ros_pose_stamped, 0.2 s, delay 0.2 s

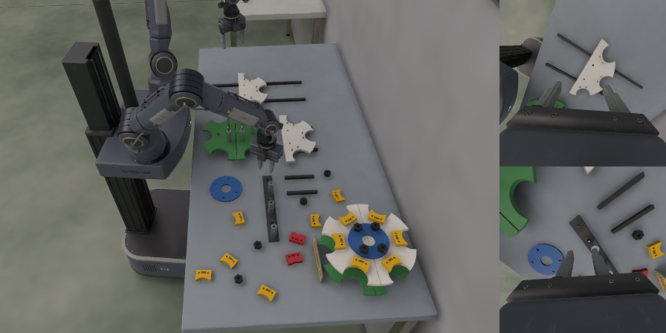R 516 -193 944, 0 0 -100, 92 -39 0, 34. L 329 425 1092, 0 0 -100, 84 55 0, 81. Base. Camera 550 -1183 2036, -6 67 -74, 100 8 -1
right_pose: {position: {x: 0.5159, y: -0.1934, z: 0.9443}, orientation: {x: -0.832, y: -0.554, z: 0.000, w: 0.002}}
right_gripper: {position: 0.0343}
left_pose: {position: {x: 0.3295, y: 0.4255, z: 1.0920}, orientation: {x: -0.476, y: -0.879, z: -0.001, w: 0.002}}
left_gripper: {position: 0.0812}
base: {forward: 0.0000, left: 0.0000, turn_left: 0.000}

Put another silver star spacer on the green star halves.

right_pose: {position: {x: 0.5378, y: -0.2202, z: 0.9153}, orientation: {x: -0.854, y: -0.521, z: 0.000, w: -0.001}}
left_pose: {position: {x: 0.3295, y: 0.4253, z: 1.0920}, orientation: {x: -0.476, y: -0.879, z: -0.001, w: 0.002}}
